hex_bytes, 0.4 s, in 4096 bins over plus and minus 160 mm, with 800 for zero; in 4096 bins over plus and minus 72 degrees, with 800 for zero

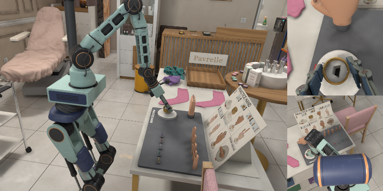R 184 622 1186, 55 83 13, 22 0 -97, 54. Base. Camera 693, 2 42 91, 100 -5 0

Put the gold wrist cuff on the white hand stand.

7BA7FF86C800800800A73800800800
